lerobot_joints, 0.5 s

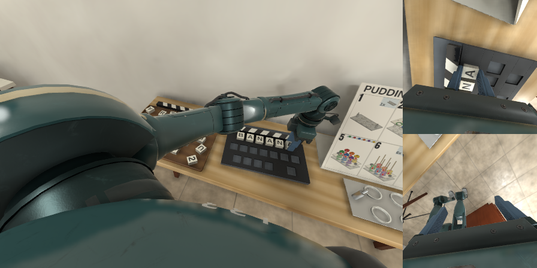R joints 89 78 -66 132 -74 106 -124, 307 -300 246, 0 1 -100, 0 -100 -1, 110. L joints 69 2 -61 41 54 -91 -28, 604 81 34, 0 2 -100, -88 -48 -1, 33. Torso joints 431. Base. Head 45 47. Camera 86 56 508, 48 48 -74, 70 -71 0
{"right_j1.pos": 89.1, "right_j2.pos": 78.1, "right_j3.pos": -66.4, "right_j4.pos": 132.1, "right_j5.pos": -74.4, "right_j6.pos": 106.4, "right_j7.pos": -123.7, "right_grip.pos": 100, "left_j1.pos": 68.5, "left_j2.pos": 2.5, "left_j3.pos": -61.3, "left_j4.pos": 40.8, "left_j5.pos": 54.4, "left_j6.pos": -91.0, "left_j7.pos": -28.4, "left_grip.pos": 30, "t1.pos": 431.0, "forward.pos": 0.0, "left.pos": 0.0, "turn_left.pos": 0.0, "pan.pos": 44.8, "tilt.pos": 47.3}

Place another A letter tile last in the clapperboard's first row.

{"right_j1.pos": 89.0, "right_j2.pos": 77.9, "right_j3.pos": -66.5, "right_j4.pos": 131.9, "right_j5.pos": -74.4, "right_j6.pos": 106.4, "right_j7.pos": -123.7, "right_grip.pos": 100, "left_j1.pos": 68.5, "left_j2.pos": 2.0, "left_j3.pos": -61.3, "left_j4.pos": 39.6, "left_j5.pos": 54.3, "left_j6.pos": -90.4, "left_j7.pos": -29.0, "left_grip.pos": 44, "t1.pos": 430.9, "forward.pos": -0.1, "left.pos": 0.0, "turn_left.pos": 0.0, "pan.pos": 44.8, "tilt.pos": 47.3}
